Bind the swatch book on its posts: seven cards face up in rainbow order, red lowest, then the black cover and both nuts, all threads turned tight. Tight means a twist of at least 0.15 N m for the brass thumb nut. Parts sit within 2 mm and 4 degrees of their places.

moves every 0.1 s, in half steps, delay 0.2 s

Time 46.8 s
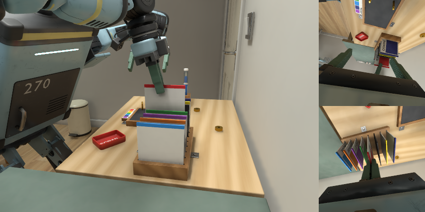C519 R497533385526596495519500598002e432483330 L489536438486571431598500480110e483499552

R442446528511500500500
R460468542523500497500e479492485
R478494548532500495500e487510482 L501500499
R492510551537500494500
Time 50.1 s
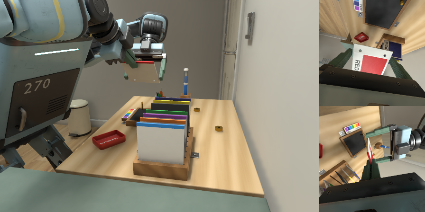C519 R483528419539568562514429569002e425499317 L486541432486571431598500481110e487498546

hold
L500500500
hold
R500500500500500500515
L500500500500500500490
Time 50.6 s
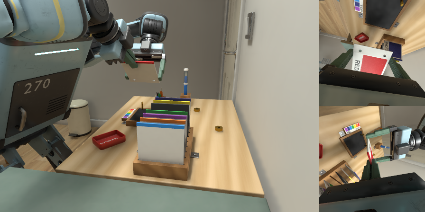C519 R483528419539568562514429569002e425499317 L486541432486572432598501481104e487498546

hold
hold
R499498499 L501502501
R497490489 L503512511
R498482473497500500500 L503522520503500500500e490508516
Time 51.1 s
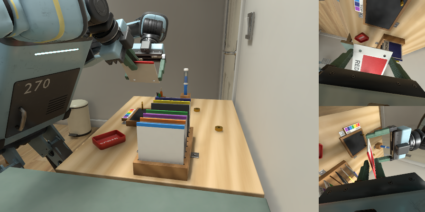C519 R483528419539568562514429569017e425499317 L486541432486572432598501481103e487498546

R509492450486500503500 L503532520514500497500e499492501
R520510430475500503500 L503536517525500494500
R527526420468500505500 L504536513532500492500
R530534418465500508500 L504534510534500494500
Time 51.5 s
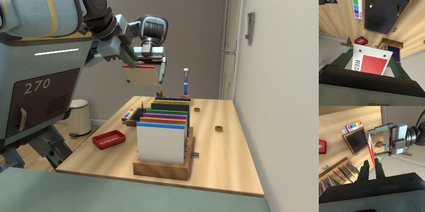C519 R484526411538573557515434574017e422497315 L487547436487577437598501481103e487497546

R531534419465500508500e500480506 L503534508535500492500
R531532419463500506500 L504532510535500492500
R530532418463500506500 L504530510535500492500
R530532418463500506500 L503532508535500492500
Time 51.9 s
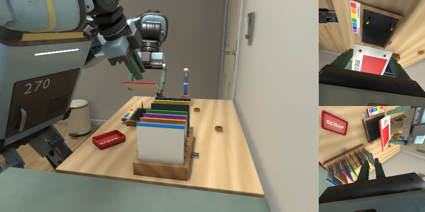C519 R491533393534587536517457588017e422494315 L488555438492591459598500481103e493491535

R530530420463500506500 L503530508534500494500e523490439
R529528425466500506500 L503526508531500494500e520496445
R525522437472500506500 L502522507525502494500
R518516450477500503500 L502516507521502495500
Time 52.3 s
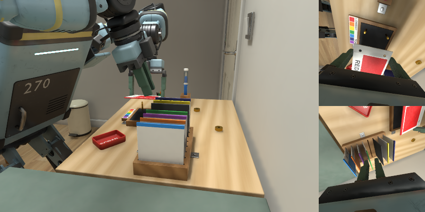C519 R498540373528596508519486597017e424493318 L489562440497599487598500481103e497487522

R512512464484500502500 L501512504517500497500
R508508477490502502500 L500508503510500498500
R505504489494502500500 L499504501504500499500
R501502499497500500500
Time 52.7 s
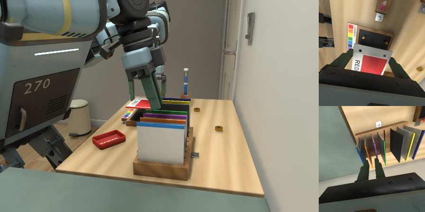C519 R500543365526597497519498598017e425492319 L489565441500600499598500480103e499486515

L500500500
hold
hold
hold
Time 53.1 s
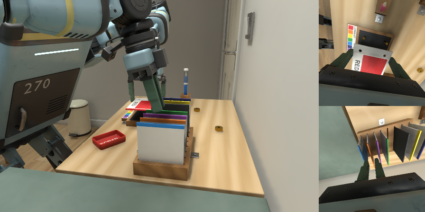C519 R501543364525597495519500598017e426492319 L489565441500600500598500480103e499486514

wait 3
R499510499 L503504514
R499522499 L506508528
R500528500 L506510531499498501500
R500528500 L507510527
R500530500e501508499 L505508518
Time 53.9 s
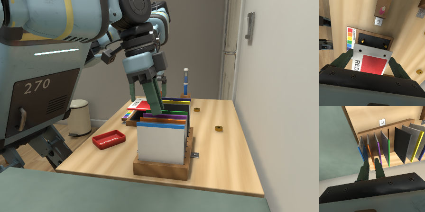C519 R501546364525597495519500598017e426494319 L490566445500600500598500481103e498488519

R500528500e503508500 L502508507
R499522501e501508499 L500512503
R499518501e501508499 L500514500
R500510500e500502500 L500512500
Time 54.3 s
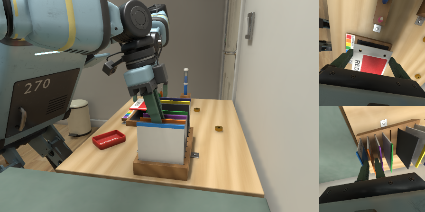C519 R501553364525597495519500598017e426496319 L490568449500600500598500481103e498489522

L500512500
hold
hold
hold
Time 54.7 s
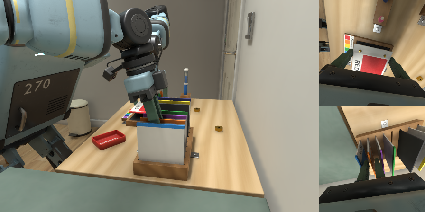C519 R501555364525597495519500598017e426496319 L490571449500600500598500481103e499491522

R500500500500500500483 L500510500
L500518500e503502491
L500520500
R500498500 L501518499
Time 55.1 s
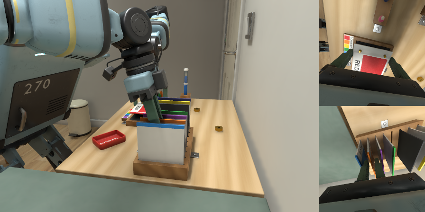C519 R501554364526597495519500598004e426496319 L490573449500600500598500481103e499491521

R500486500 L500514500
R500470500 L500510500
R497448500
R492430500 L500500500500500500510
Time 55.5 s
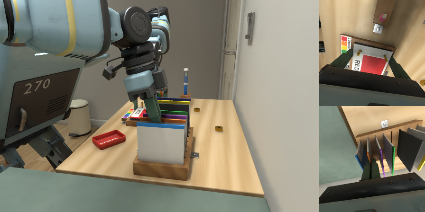C519 R501552364525597495519500598003e426495319 L491576449500600500598500481103e500492520

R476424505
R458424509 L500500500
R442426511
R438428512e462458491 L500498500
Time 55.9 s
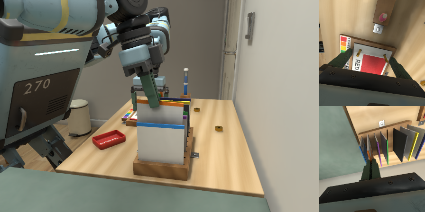C519 R495535365526597495519500598003e422488318 L491576449500600500598500481110e500492520

R441436524506500500500 L500484500
R450448540513500498500 L499466499497500500500
R471476558523500497500 L498452493487500502500
R493500574530500495500 L498442487476500505500
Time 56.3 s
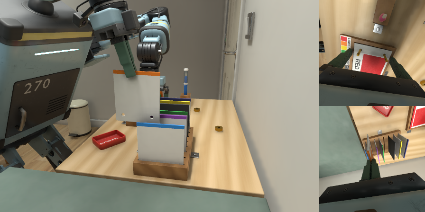C519 R484522369526596498519497598002e415481316 L491574448500600499598500481110e499491521

R504514579532500495500 L498440484469500506500
R505514581534500494500e514520500 L497444483465500508500e473506563
R504512579535500492500e513524498 L495446482463500506500
R504512579534500494500e517528500 L494446483463500506500
